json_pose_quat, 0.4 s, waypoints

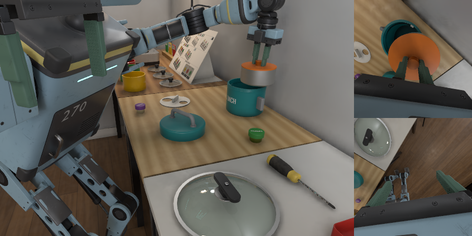R 402 -331 348, 0 0 -100, 0 -100 0, 110. L 559 434 211, -8 3 -100, 90 -43 -8, 26. Base. Camera 647 -564 438, -35 83 -43, 92 38 -2
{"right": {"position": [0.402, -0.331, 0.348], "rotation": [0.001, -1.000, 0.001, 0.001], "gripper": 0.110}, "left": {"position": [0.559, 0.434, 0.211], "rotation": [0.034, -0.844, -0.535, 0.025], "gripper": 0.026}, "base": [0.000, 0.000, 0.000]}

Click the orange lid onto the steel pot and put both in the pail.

{"left": {"position": [0.524, 0.459, 0.193], "rotation": [0.033, -0.844, -0.535, 0.025], "gripper": 0.000}}
